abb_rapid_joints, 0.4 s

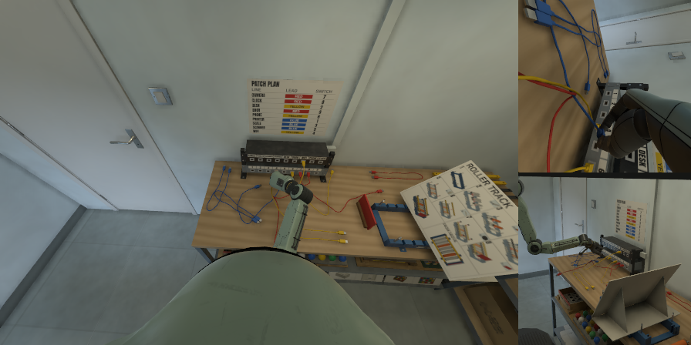R joints 20 9 94 41 -61 -111, 690 -96 106, 69 -28 -66, 38 92 0, 0, tips 16 44 149, 22 71 151, 8 54 76, -13 52 67. Torso joints 764. Base. Head 2 51. Camera 106 3 888, 63 3 -78, 4 -100 0
MoveAbsJ [19.8,9.2,93.9,41.3,-60.9,-110.9], vmax, fine, tool0;
g_MoveTo 0.0;
Set_thumb [15.6,43.6,148.6];
Set_index [22.2,70.8,151.1];
Set_middle [7.8,53.8,75.7];
Set_ring [-13.4,52.2,67.5];
Set_torso [763.6];
Set_base [0.0,0.0,0.0];
Set_head [2.4,51.0];

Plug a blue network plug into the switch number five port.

MoveAbsJ [24.5,18.8,79.0,52.8,-70.9,-129.9], vmax, fine, tool0;
Set_thumb [23.4,74.9,135.8];
Set_index [27.2,38.2,136.0];
Set_middle [7.8,53.3,76.3];
Set_ring [-13.4,51.6,67.5];
Set_base [0.1,0.0,0.0];
